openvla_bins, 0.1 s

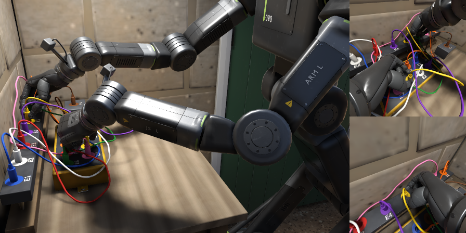R -396 -12 830, -33 94 -13, -85 -23 48, 8, tips 15 30 124, 16 63 125, 6 44 74, -10 40 66, -21 39 60. L -234 52 801, 2 48 88, 100 1 -3, 9, tips 15 -29 124, 15 -64 125, 6 -43 75, -10 -40 66, -21 -39 59. Base. Camera 460, 2 -91 -41

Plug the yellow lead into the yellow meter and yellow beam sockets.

128 128 128 128 128 128 22 128 128 128 128 128 128 129 128 128 128 128 128 128 128 128 128 126 127 128 128 129 25 128 128 128 128 128 128 128 128 128 128 128 128 128 128 129 128 128 128
